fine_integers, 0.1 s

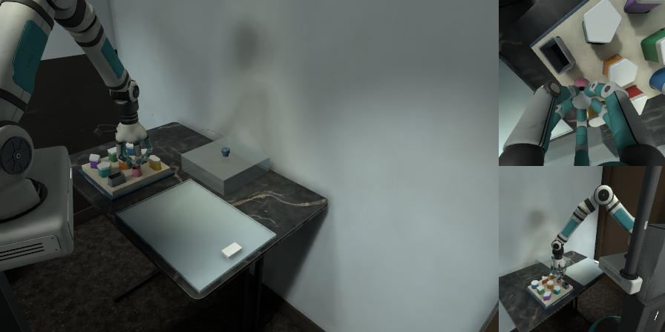R 338 434 839, 0 0 -100, 90 44 0, 26, tips 0 -21 147, 19 -7 146, 12 17 147, -13 17 146, -20 -7 146. Base. Camera 255 -662 1455, 37 77 -51, 91 -41 4
33812,43400,83879,16537,26662,-48,2616,0,-2072,14654,1927,-668,14606,1241,1725,14659,-1270,1707,14616,-2043,-655,14621,0,0,0

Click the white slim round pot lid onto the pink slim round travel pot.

33731,43327,83677,16539,26684,-3,1165,0,-1004,14139,626,-254,13903,297,386,13832,-378,481,13881,-592,-180,13895,0,-2,1
